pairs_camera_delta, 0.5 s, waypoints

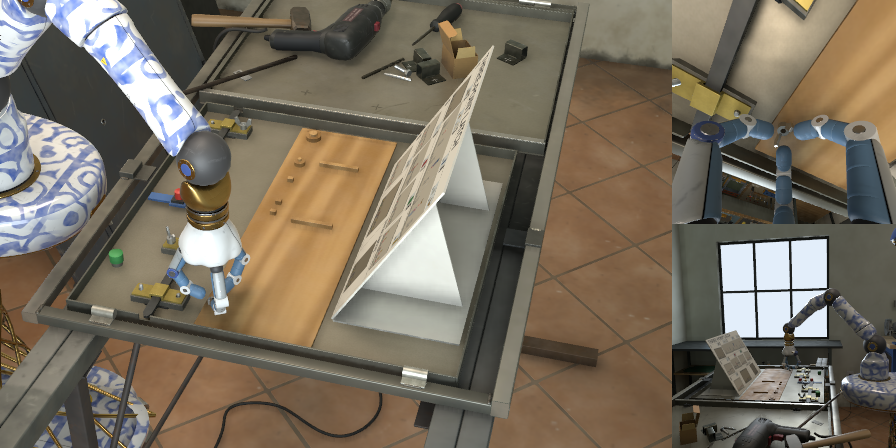R -182 111 1670, -1 80 60, 98 14 -17, 25, tips 0 -21 133, 18 10 132, -18 10 133. Base. Camera 2024, 1 -80 -61

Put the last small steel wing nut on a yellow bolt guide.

position x=-1 y=+7 z=+5 grip=-4 thumb thumb_x=+0 thumb_y=+3 thumb_z=-1 index index_x=-2 index_y=-1 index_z=+0 middle middle_x=+3 middle_y=-2 middle_z=-1 | base forward=+0 left=+0 turn_left=+0.0
